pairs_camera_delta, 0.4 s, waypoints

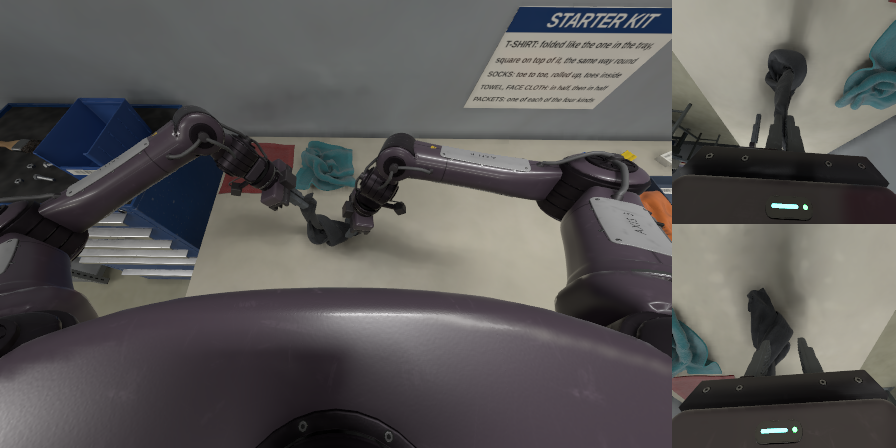R 39 9 661, -26 44 86, 1 89 -45, 39. L -89 -58 607, 54 38 76, -2 -89 46, 4. Base. Head 0 63. Camera 716, 0 -45 -89

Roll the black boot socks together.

R: position x=-32 y=+30 z=+35 rotation rx=+0.3 ry=+3.8 rz=-1.9 grip=-3 | L: position x=+0 y=+0 z=+0 grip=+2 | base forward=+0 left=+0 turn_left=+0.0 | head pan=+0.1 tilt=+0.0
